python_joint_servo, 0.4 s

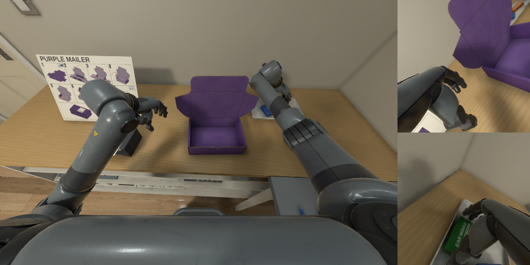R joints 53 29 -30 43 8 -89 109, 719 -429 32, 16 -4 -99, -7 -100 3, 96, tips 17 -11 123, 29 104 124, 6 104 125, -18 105 121. L joints 9 38 -15 144 34 -94 23, 461 166 138, 3 0 -100, -92 40 -2, 62, tips 17 -8 124, 27 -86 125, 6 -86 125, -16 -87 121. Torso joints 597. Base. Head 0 55. Camera 122 0 541, 57 0 -82, 0 -100 0
right.servo_j([0.931, 0.507, -0.527, 0.745, 0.141, -1.558, 1.896])
right.gripper.move(0.096)
right.move_thumb(0.017, -0.011, 0.123)
right.move_index(0.029, 0.104, 0.124)
right.move_middle(0.006, 0.104, 0.125)
right.move_ring(-0.018, 0.105, 0.121)
left.servo_j([0.164, 0.657, -0.255, 2.506, 0.602, -1.647, 0.409])
left.gripper.move(0.062)
left.move_thumb(0.017, -0.008, 0.124)
left.move_index(0.027, -0.086, 0.125)
left.move_middle(0.006, -0.086, 0.125)
left.move_ring(-0.016, -0.087, 0.121)
torso.move(0.597)
base.move(0.000, 0.000, 0.000)
head.move(0.002, 0.959)

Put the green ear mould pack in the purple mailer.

right.servo_j([0.926, 0.498, -0.531, 0.726, 0.136, -1.537, 1.914])
right.move_thumb(0.017, -0.010, 0.123)
right.move_index(0.029, 0.103, 0.125)
left.move_index(0.028, -0.086, 0.125)
left.move_ring(-0.016, -0.086, 0.121)
